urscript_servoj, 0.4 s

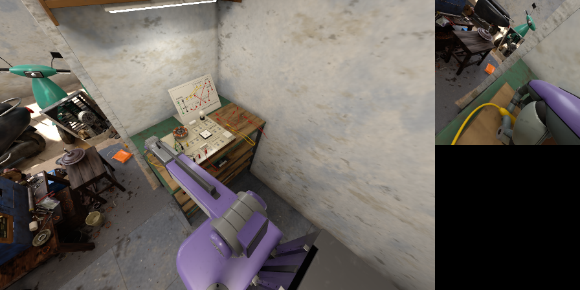R joints -3 78 133 -2 -41 -5, 758 42 863, 1 -9 -100, 99 13 0, 0, tips 20 38 104, 20 57 103, 7 33 70, -8 28 64, -17 31 56. Torso joints 697. Base. Head -42 50. Camera 14 119 1673, 48 -43 -76, -67 -74 0
servoj([-0.0492, 1.3538, 0.133, -0.0308, -0.7072, -0.0940])
rq_move(255)
set_thumb([0.020, 0.038, 0.104])
set_index([0.020, 0.057, 0.103])
set_middle([0.007, 0.033, 0.070])
set_ring([-0.008, 0.028, 0.064])
set_little([-0.017, 0.031, 0.056])
set_torso([0.697])
set_base([0.000, 0.000, 0.0000])
set_head([-0.7339, 0.8659])

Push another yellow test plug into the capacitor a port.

rq_move(254)
set_thumb([0.020, 0.036, 0.104])
set_index([0.020, 0.059, 0.103])
set_ring([-0.009, 0.028, 0.064])
set_little([-0.017, 0.031, 0.055])
set_base([0.000, 0.000, 0.0004])
